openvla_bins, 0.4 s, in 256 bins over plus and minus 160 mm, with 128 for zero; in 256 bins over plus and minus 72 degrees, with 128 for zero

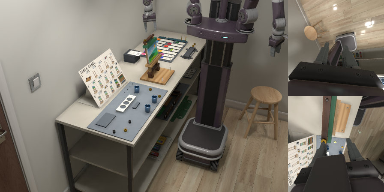R 53 -506 2358, 13 82 56, 99 -8 -12, 60. L 855 -282 2016, 18 69 70, -77 54 -34, 40. Base. Camera 2112, 0 -83 -56

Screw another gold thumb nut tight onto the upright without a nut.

129 154 92 125 90 106 162 128 128 128 128 128 128 109 128 128 128
